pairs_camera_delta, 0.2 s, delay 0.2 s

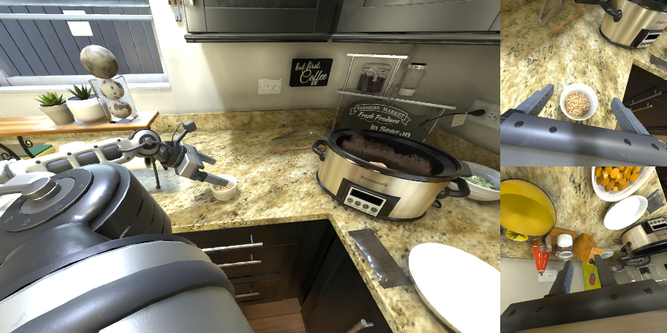R 485 207 -22, 42 24 88, -81 -35 48, 40. L -101 14 552, 70 32 64, 43 53 -73, 106. Base. Head 52 36. Camera 438, 0 -81 -59

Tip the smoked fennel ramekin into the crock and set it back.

R: position x=+0 y=+0 z=+0 | L: position x=+2 y=+8 z=+8 rotation rx=-0.1 ry=-0.1 rz=+0.2 | base forward=+0 left=+0 turn_left=+0.0
